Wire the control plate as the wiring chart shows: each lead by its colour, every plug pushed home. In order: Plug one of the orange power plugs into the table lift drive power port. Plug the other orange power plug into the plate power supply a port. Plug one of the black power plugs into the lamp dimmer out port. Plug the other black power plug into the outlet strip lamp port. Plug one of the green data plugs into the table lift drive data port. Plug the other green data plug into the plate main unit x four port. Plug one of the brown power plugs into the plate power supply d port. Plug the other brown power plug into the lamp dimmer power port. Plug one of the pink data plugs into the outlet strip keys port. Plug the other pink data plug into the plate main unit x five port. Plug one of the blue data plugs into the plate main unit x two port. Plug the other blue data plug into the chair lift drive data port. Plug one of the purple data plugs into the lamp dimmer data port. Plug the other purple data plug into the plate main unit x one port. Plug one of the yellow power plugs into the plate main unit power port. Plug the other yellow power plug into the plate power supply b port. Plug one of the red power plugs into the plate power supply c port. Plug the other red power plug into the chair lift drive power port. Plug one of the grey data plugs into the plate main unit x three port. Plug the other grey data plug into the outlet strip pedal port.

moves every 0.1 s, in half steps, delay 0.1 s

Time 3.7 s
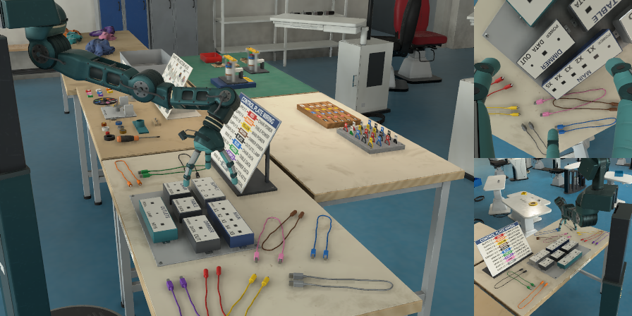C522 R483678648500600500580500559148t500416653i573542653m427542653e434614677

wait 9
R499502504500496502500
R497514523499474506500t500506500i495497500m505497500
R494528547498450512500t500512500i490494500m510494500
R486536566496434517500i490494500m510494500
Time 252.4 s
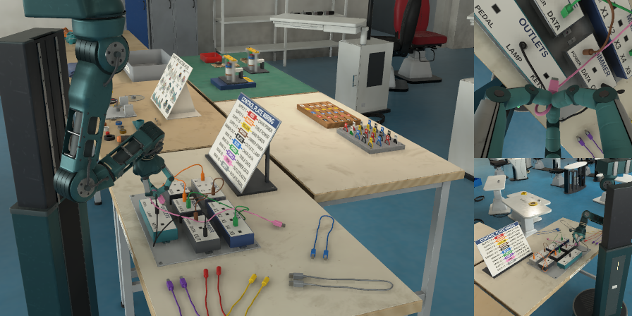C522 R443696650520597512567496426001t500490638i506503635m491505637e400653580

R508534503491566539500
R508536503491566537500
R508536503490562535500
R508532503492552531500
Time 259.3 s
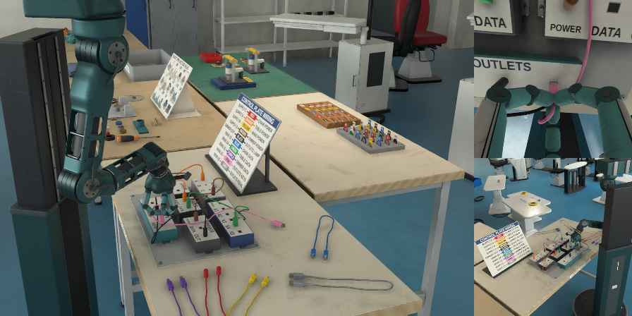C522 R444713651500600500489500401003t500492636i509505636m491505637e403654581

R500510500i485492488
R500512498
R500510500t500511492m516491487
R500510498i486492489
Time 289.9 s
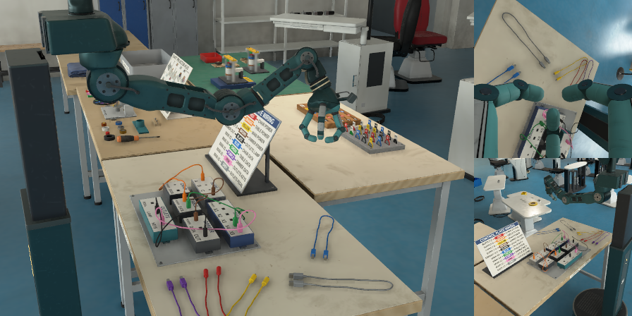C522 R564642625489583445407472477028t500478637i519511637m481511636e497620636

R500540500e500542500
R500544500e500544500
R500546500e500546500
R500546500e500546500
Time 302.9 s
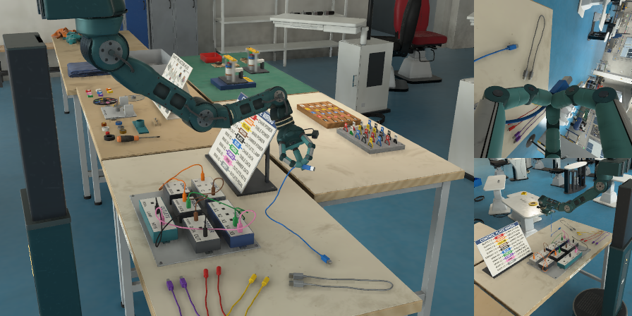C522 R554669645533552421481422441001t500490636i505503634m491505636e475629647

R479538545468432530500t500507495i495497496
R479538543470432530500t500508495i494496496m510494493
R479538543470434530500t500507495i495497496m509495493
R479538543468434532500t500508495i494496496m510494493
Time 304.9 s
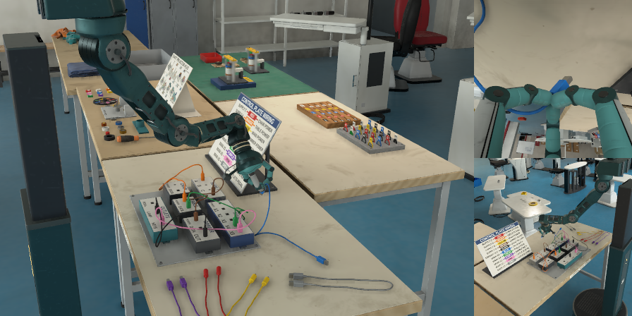C522 R526707688543589513497487599001t500490637i505503634m491505637e455641652

R458524519474430532500
R458520517474430532500
R460520515475432527500
R465520510479440523500
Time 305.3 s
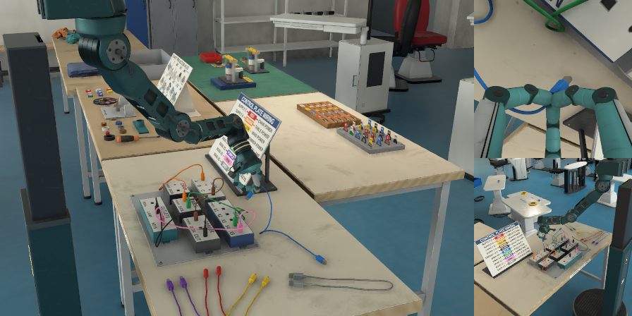C522 R517712692515598509451500587001t500490637i505503635m491505637e456639655

R473520507484452518500
R482522504491472511500
R488526500
R489514495
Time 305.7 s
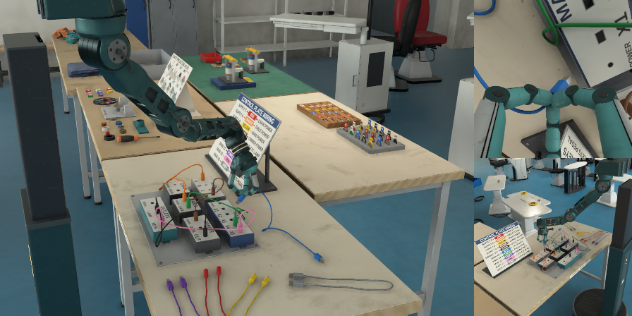C522 R510717694500600500424501565001t500490637i505503635m491505637e456636658

R487498496
R481486494
R479482493
R477482491
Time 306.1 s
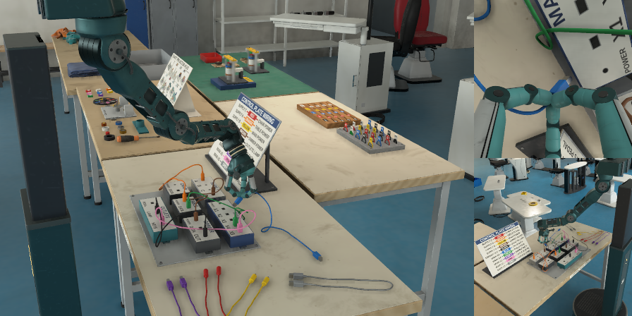C522 R508717693500600500424500565001t500490637i505503635m491505637e453639656

R475486491
R472490489
R474492489t500506496i497498497m507496495
R477496491t500505497i498499498m506497496
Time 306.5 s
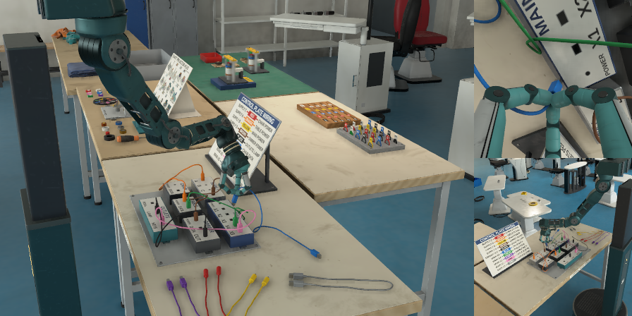C522 R503714691501600500424501565001t500490637i505503635m491505637e448645652

R481498494
R490494497
R498486498
R502478500
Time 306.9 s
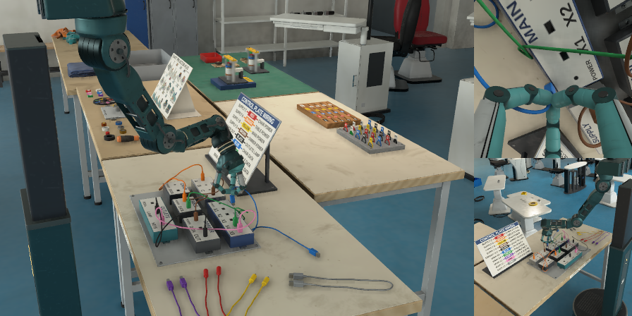C522 R499713690501600500424501565001t500490637i505503635m491505637e445647649

R504474501
R502480502
hold
hold
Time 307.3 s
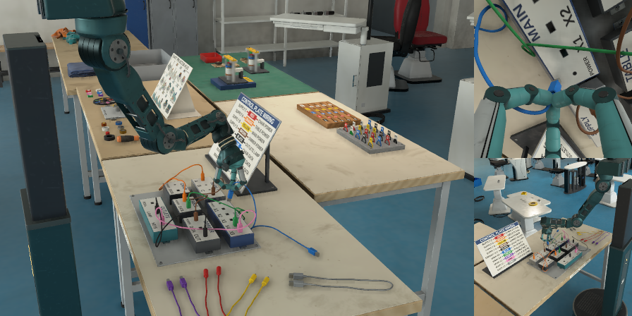C522 R499709690500600500424500565001t500490637i505503635m491505637e445647649

hold
hold
R517488504512524498500i497498498
R531476508524550497500m506496495
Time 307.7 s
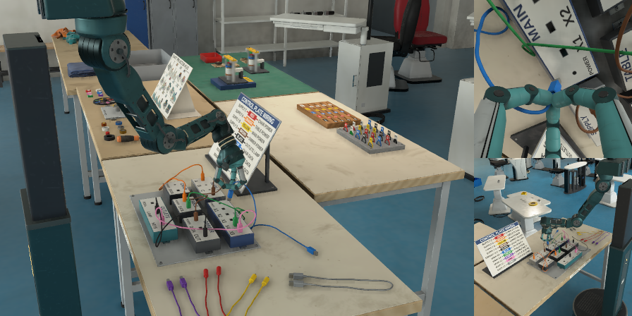C522 R499709690500600500424500565001t500490637i505503635m491505637e445647649

R539472509530566496500
R539476509530570498500t500506496i496498497m507496495
R537482507530572500500i495497496m508495494
R535486504530574500500t500508495i494496495m509495493
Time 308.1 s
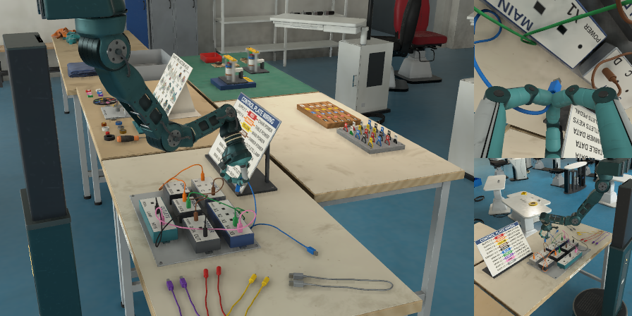C522 R507704692506598518457487589001t500490637i505503635m491505637e450645649

R531492502528576500500i493496494m510494492
R526496501526574501500t500509493i492495493m511494491
R522498499527574503500t500510493i491495492m512493490
R520500497527574503500t500509493i492495493m511494491
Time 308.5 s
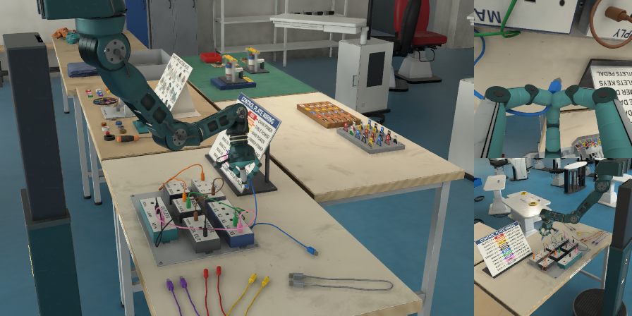C522 R513702693520593531508467594001t500491637i505503635m491505637e455643648

R518500496525576505500t500507495i493496495m509495493
R513500494523576505500
R509498493523576507500t500508494m510494492
R505496491521576509500t500509494i492495493m511494491
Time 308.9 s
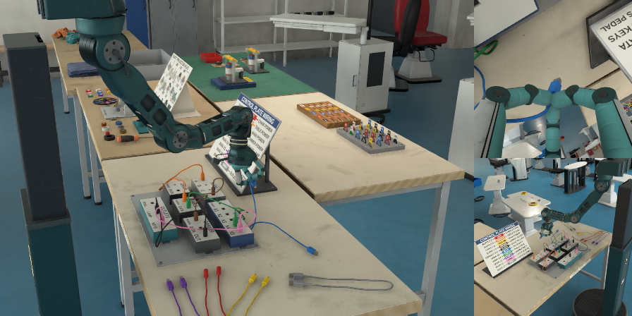C522 R518701693535588533556453568001t500491637i505503635m491505637e456644645

R502494488520576512500t500510493i491495492m512493490
R498492486518576514500i490494492m513493490
R496492482516576516500
R494490483516576518500
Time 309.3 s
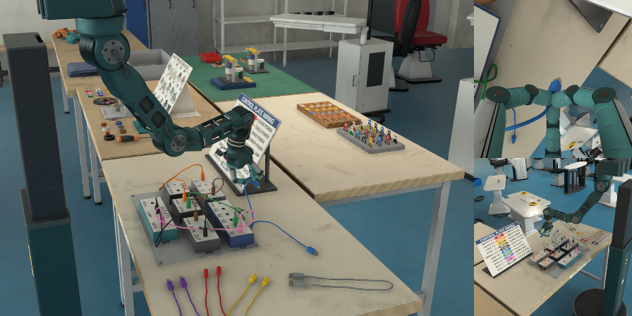C522 R518700690544587523585452521000t500491637i505503635m491505637e455646642

R490490481516576518500
R487492479516576518500
R485492478517576520500
R483492478517576520500
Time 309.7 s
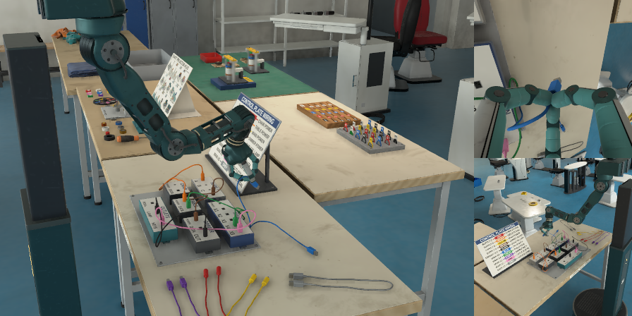C522 R516699686541591510587464467000t500491637i505503635m491505637e454648638

R481494478517574520500
R479496476517574522500
R477498477517574522500
R477500475517574522500
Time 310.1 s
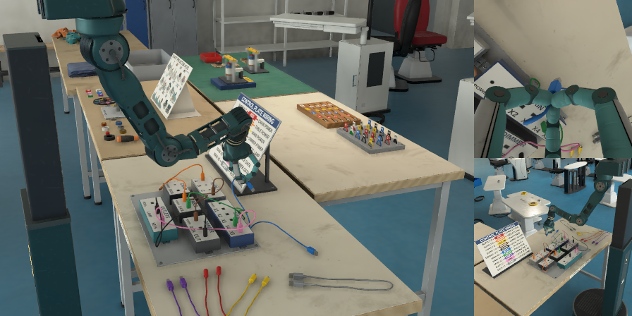C522 R512697681529596502560483422000t500491637i505503635m491505637e450651633

R475502475517574524500
R475506475519574524500
R473512475519574526500
R472518473519572526500
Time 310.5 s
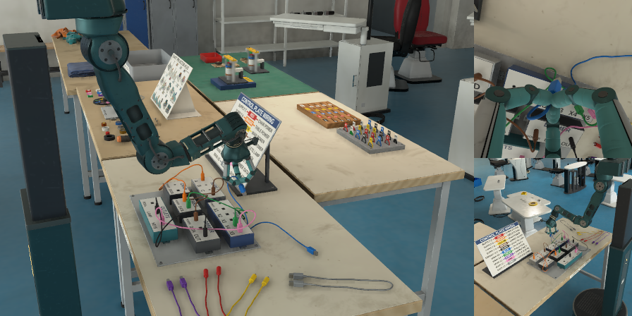C522 R507698676513599503513501401000t500491637i505503635m491505637e444654628

R470526474519572526500
R470530474517572526500
R471532475517566524500
R475534479517556520500
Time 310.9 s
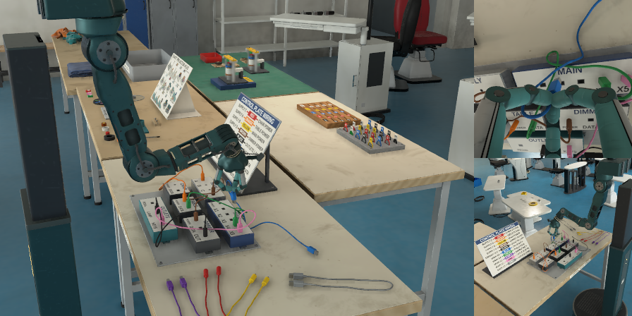C522 R500703671498599514460512409000t500491637i505503635m491505637e434657621

R484532486509534511500
R493524495502514504500
R500514500
hold
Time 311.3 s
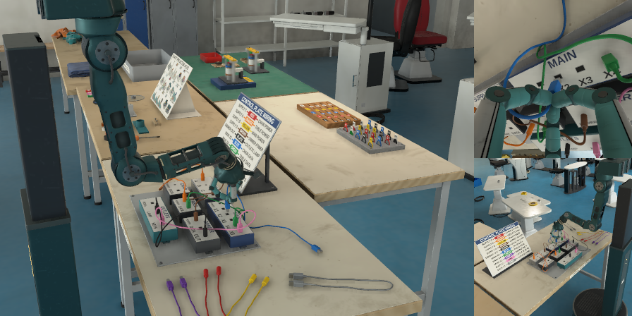C522 R496709668494597522436513425000t500491637i505503635m491505637e427658618

hold
hold
R498502502t500512491i488493489m515491487
R498504502t500514489i486492487m517490484
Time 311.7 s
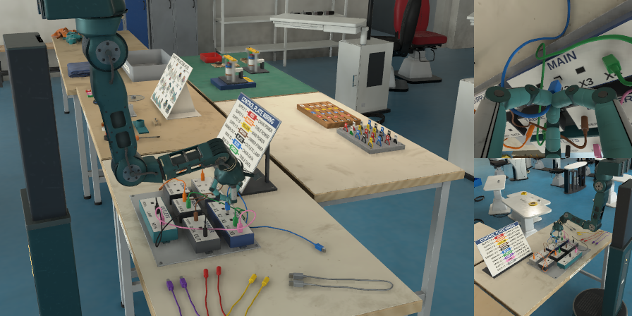C522 R497709668494597522436513425000t500491637i505503635m491505637e427658618

R498508500
R500508500
R500508500
R500506500
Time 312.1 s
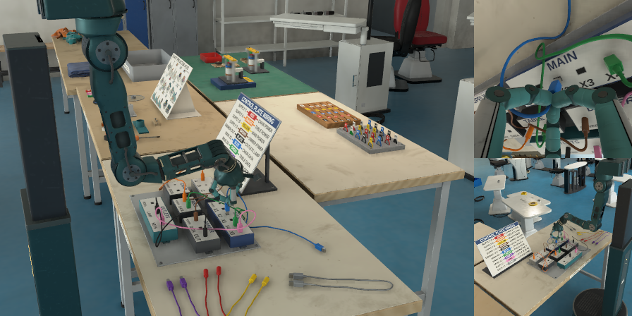C522 R496711668494597522436513425000t500491637i505503635m491505637e427658618

R500506500
R500508500
R498508500492500497500
R498508502483500496500
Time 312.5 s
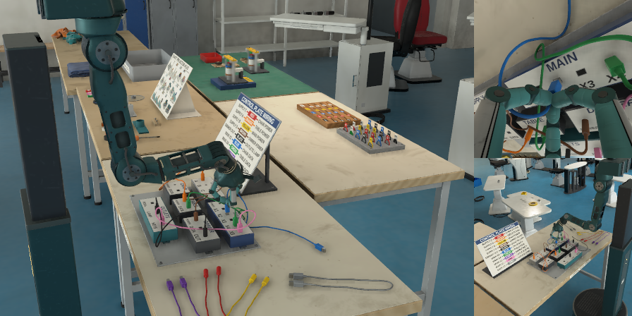C522 R496712669494597522436513425000t500491637i505503635m491505637e427658618

R498508502479500495500
R498510502477500495500
R498512500477500495500
R498512498479500497500
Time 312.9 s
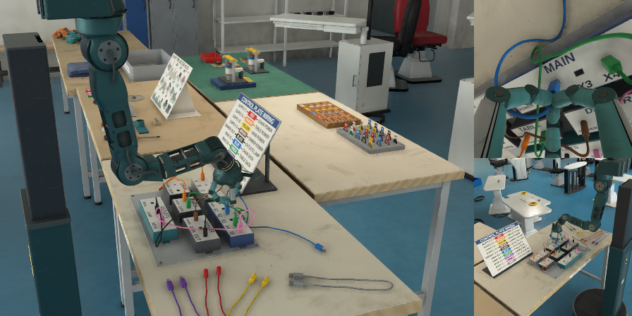C522 R496713669498600510436506423000t500491637i505503635m491505637e428658619

R498512498486500498500
hold
hold
hold
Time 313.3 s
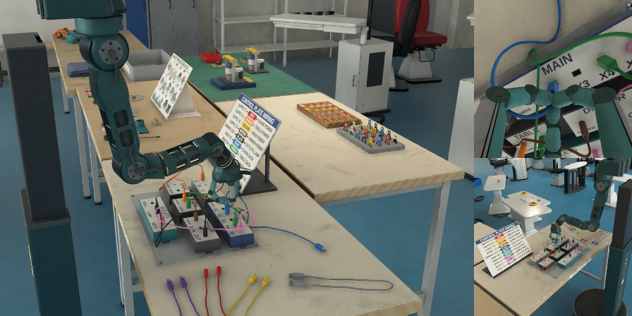C522 R496713669500600500436500423001t500491637i506503635m491505637e429658621

R497514494498500502500t500516487i483490483m520488481
R495518493i482490482m521488480
R493524491497500504500
R493524493t500517487
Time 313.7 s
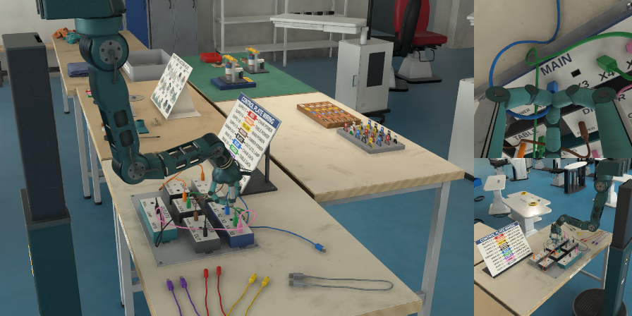C522 R496714669500600501436500423001t500491637i506503635m491505637e429658621

R493526493
R493528493
hold
hold
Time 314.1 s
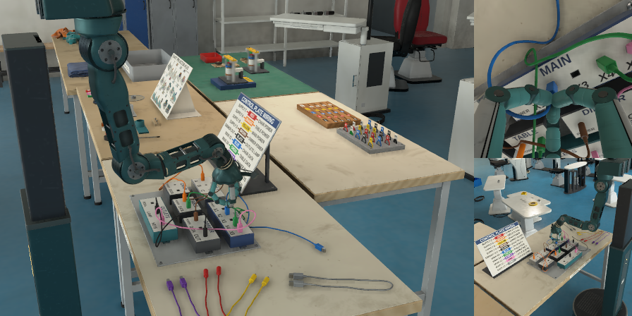C522 R496714668500600501436501423001t500491637i506503635m491505636e429658621

R496514499498500502500i482490483m521488481
R498500500500500500500t500510491i489493489m514492487
R500498502t500498497i502501497m501500495
Rt500489499i512507500m491505499
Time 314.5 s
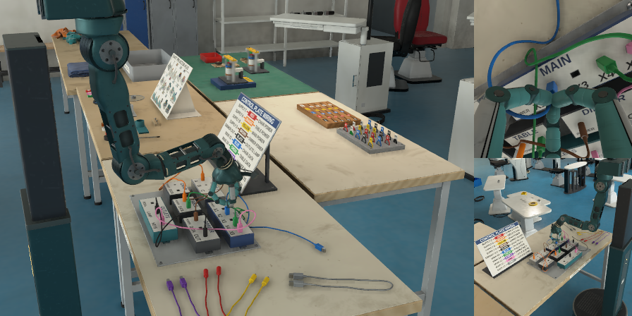C522 R496714668500600501436501423001t500491637i506503635m491505637e428658621

R500494500t500487500i514508502m489506500
R498488500t500488501m488507502
R498470500t500495501i506503502m494503502
R500452500t500499501m499501501
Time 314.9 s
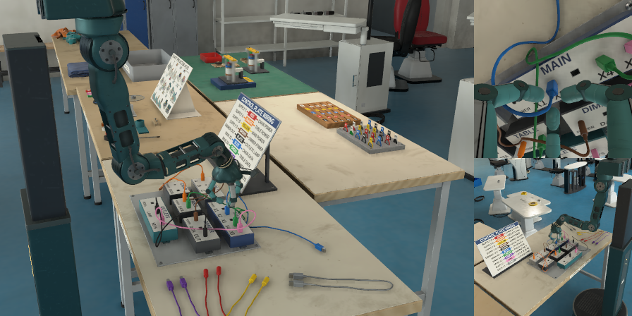C522 R496712668500600501436501423027t500477636i518510636m481511636e428658621

R502434500t500501500
R506430497498498498500t500501500
R527436489494496497500
R556448479487494494500
